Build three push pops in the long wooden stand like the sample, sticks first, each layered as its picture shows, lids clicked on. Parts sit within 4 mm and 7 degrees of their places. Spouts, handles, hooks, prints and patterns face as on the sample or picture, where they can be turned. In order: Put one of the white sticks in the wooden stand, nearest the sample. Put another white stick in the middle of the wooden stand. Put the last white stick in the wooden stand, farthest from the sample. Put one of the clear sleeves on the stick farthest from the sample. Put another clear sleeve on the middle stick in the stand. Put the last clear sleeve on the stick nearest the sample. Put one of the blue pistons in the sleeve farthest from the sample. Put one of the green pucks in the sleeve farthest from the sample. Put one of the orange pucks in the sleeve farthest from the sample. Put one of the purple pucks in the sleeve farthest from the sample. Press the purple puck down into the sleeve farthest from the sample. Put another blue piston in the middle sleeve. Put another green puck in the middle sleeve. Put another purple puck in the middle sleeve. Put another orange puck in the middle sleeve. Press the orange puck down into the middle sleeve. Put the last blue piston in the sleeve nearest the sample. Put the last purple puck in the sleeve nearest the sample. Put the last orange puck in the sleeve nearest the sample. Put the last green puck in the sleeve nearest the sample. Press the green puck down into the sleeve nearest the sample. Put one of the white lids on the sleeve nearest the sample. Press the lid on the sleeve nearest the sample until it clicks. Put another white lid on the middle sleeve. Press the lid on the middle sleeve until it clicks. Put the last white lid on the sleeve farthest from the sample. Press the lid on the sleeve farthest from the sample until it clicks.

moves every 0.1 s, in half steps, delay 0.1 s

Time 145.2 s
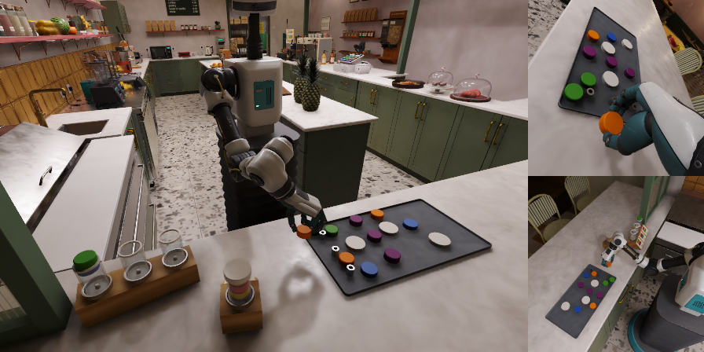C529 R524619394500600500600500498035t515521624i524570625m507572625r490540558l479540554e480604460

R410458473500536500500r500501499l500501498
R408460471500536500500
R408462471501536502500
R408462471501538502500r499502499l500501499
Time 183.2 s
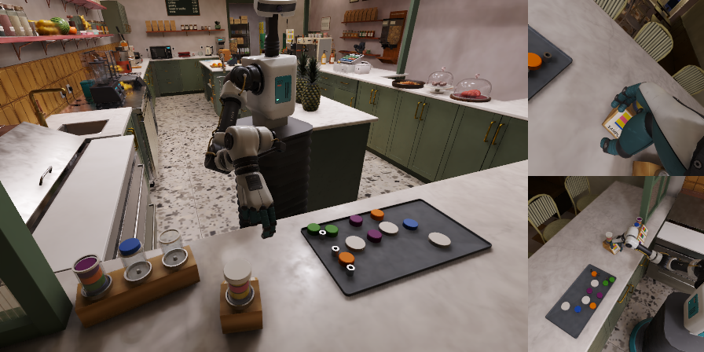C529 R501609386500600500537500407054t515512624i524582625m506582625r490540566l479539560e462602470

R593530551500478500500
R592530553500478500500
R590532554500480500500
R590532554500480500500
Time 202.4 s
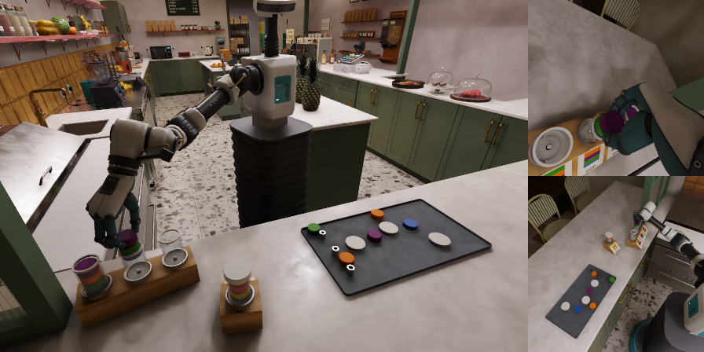C529 R422598364500600500470500405033t516522624i523570625m506570625r490543557l478541551e430573465

R501530504
R501522504
hold
hold
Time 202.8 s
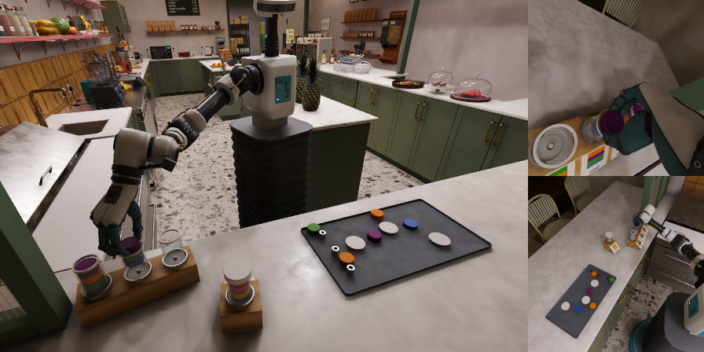C529 R423603364500600500470500405033t516522624i525570625m505570625r490543556l478541551e430575467

Rt502532489i497483495m500484494
Rt501511498i499494499m500494499
Rt500499500i500501500m500501500
Rt500497500i501503500m500503500
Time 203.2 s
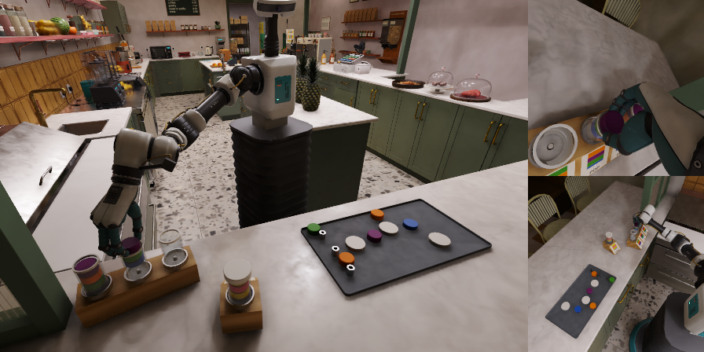C529 R423604364500600500470500405034t516521624i524570625m505570625r490543556l478541551e430575467

Rt500496500i500505500m500505500
Rt500490500i500512500m500513501r500500503l500500503
Rt499492500i499509500m501515501r500499504l500499503
Rt499496500i499505500m501514501r500498507l501498506
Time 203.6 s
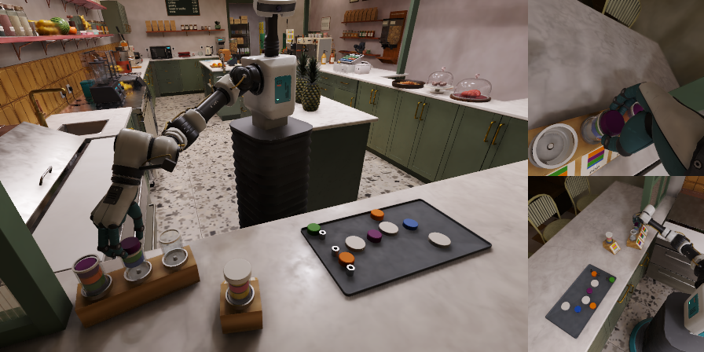C529 R422604364500600500470500405046t516515625i525577626m505575625r490543557l478541552e430575467

Rt499501500i499500500m501508500l501499503
Rm500497500r500501503l500501503
R501492504t500501500m500493500r500500502l500500502
R501474504r500500502
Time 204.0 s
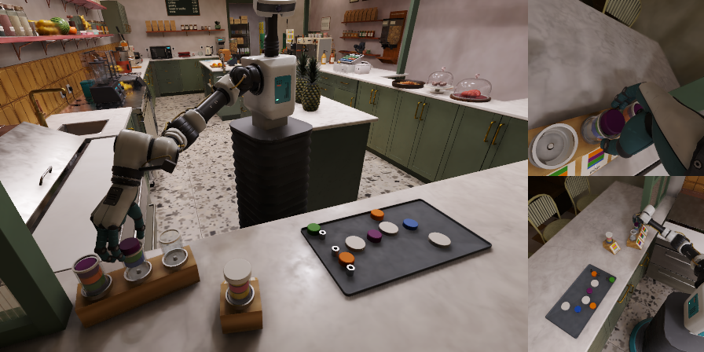C529 R422604364500600500470500405058t515512625i524581626m506588625r490541563l478540557e430575467

R504456505
R522450507500492500500r500499501l501500501
R543454510500484500500
R569460514500476500500
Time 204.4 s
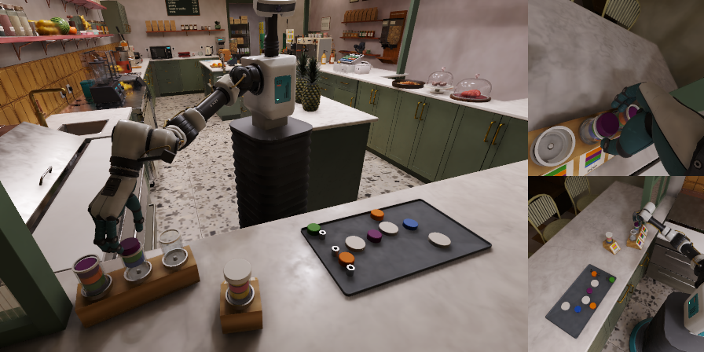C529 R424598364500600500472500404055t515512625i524581626m506582625r490541565l478539559e430573466

R587468517500468500500
R597480519500464500500
R598486518500464500500
R598494518500464500500
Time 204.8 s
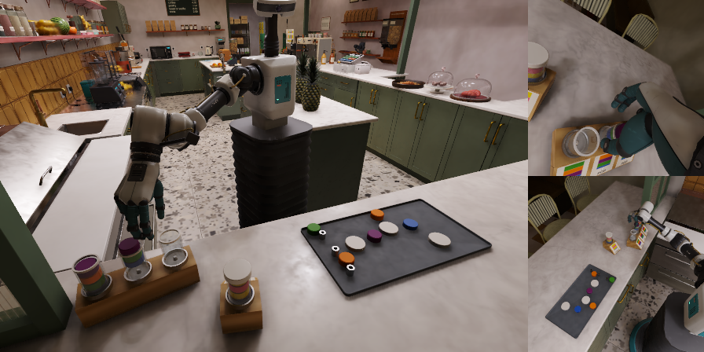C529 R441591367500600500493500400055t515512625i524581626m506582625r490540566l479540559e431574465

R598500518500464500500
R598504518502464499500
R598506518502464499500
R598512518500464500500
